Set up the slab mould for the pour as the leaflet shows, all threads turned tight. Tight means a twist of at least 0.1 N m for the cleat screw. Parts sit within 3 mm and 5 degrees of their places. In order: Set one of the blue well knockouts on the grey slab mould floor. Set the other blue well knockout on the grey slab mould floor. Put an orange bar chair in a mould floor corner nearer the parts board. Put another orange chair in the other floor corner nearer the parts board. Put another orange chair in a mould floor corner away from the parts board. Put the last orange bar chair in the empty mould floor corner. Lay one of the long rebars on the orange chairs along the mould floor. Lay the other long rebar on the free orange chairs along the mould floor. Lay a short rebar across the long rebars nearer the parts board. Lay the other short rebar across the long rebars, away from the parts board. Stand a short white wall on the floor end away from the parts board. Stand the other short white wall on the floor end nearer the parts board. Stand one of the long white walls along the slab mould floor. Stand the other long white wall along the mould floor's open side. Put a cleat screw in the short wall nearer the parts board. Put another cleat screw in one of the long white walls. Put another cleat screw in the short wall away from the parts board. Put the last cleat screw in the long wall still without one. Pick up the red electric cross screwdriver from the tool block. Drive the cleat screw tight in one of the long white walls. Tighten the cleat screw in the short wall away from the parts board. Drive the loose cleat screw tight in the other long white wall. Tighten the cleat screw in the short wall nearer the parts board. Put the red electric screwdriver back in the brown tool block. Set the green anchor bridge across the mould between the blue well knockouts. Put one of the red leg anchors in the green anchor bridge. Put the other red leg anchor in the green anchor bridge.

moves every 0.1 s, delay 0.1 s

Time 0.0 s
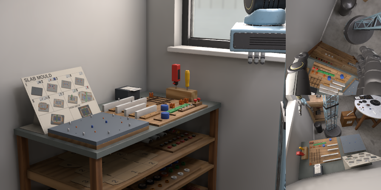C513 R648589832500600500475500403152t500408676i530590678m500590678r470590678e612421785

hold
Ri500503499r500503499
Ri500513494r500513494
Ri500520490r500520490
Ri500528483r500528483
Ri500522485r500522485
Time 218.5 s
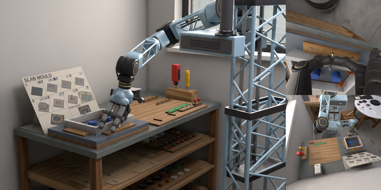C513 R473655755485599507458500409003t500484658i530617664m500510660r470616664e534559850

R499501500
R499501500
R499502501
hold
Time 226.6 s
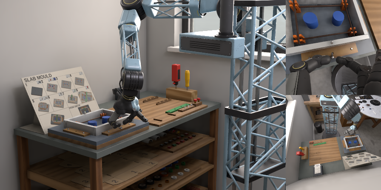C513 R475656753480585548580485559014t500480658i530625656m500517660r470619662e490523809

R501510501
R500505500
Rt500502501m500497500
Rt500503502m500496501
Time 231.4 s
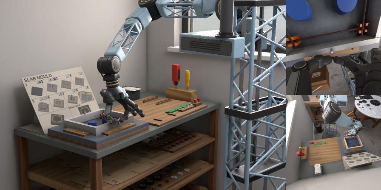C513 R474653756518598501576486564003t500484658i530616664m500510660r470615664e511522839

R503488526505516501500e513487512
R502494531506519501500e514488513
R502499531506519500500
R501498532506519500500
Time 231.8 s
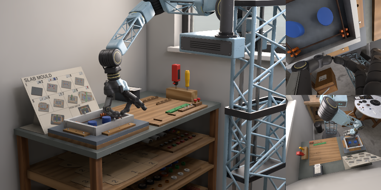C513 R474647765517599504587484546003t500484658i530616664m500510660r470615664e517516844

R502500532506519500500
R502500532507519501500e513494511
R502499531507519501500
R502499531507519501500
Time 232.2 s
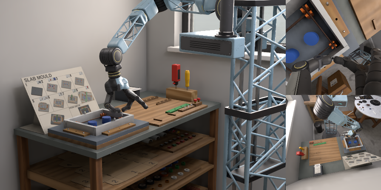C513 R475647778517598508596481519003t500484658i530616664m500510660r470615664e522513848

R501499531506519501500
R501499531506519501500
R502500532506519501500e510496507
R502501532507519500500e512498509
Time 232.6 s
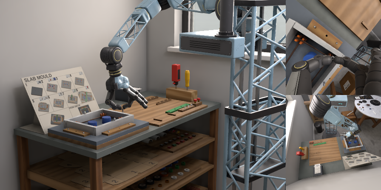C513 R475646791519598512598482491003t500484658i530616664m500510660r470615664e526510852

R502503533507519500500
R502509535506517500500
R502514535505514501500
R502520529503509501500e507512506
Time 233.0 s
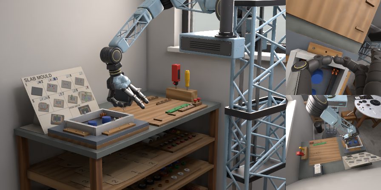C513 R476648805522596515592485464003t500484658i530616664m500510660r470615664e530509854

R501520522502505501500e507514506
R501514512
hold
hold
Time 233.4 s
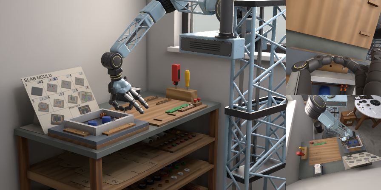C513 R477655815523596516588487455003t500484658i530616664m500510660r470615664e533514857

hold
R501501495
R501503492
R501505492
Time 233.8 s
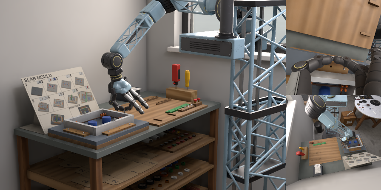C513 R477655814522596516588487455003t500484658i530616664m500510660r470615664e533514856

R499507496
R499506498
R499504498499500500500
R499501497498500501500
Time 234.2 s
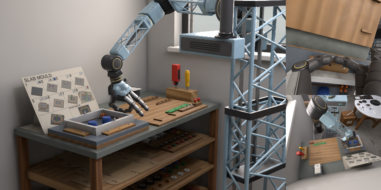C513 R477658812522596516588487455003t500484658i530616664m500510660r470615664e531516855

R498500498496500502500
R498499499493500503500
R499499499490500504500e523508515
R499499499488500506500
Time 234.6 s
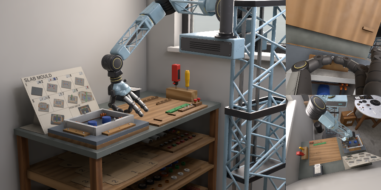C513 R476658811520597511589487456003t500484658i530616664m500510660r470615664e533517857

R500500500487500506500
R500500500486500506500
R499500501486500506500
R500500502488500507500e536519516
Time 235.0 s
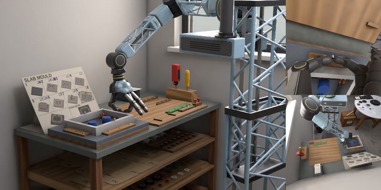C513 R475658810513599494590486458003t500484658i530616664m500510660r470615664e546521864

R500500501489500506500
R501500500493500504500
hold
R500498501
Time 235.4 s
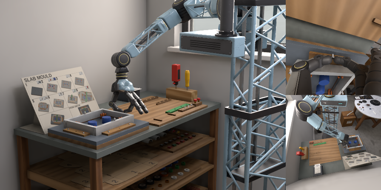C513 R475658810505598479591486460003t500484658i530616664m500510660r470615664e558527869

R501497501
R501495502
R501493500
R499492498
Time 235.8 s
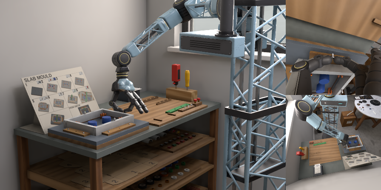C513 R475657810505598479591487460003t500484658i530616664m500510660r470615664e558526870

R498492496
R496495494
R494497493
R494499492
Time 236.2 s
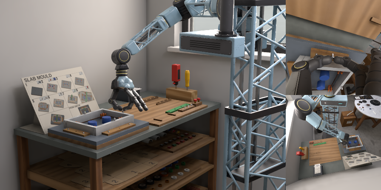C513 R474654808505598479591487460003t500484658i530616664m500510660r470615664e557524869

R494499493
R496500495e496505500
Re500504500
R500501499
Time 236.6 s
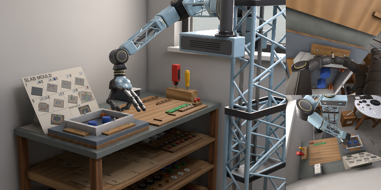C513 R472654806505598479591487460003t500484658i530616664m500510660r470615664e555524868

hold
hold
hold
R500500500502501503500
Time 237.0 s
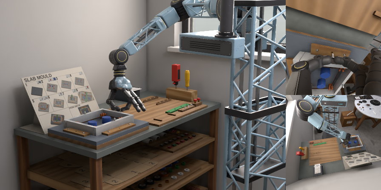C513 R472654806505598479591487460003t500484658i530616664m500510660r470615664e555525868

R501500500504501506500
R502501500506501508500
R502501501506502507500
R500502499504501505500
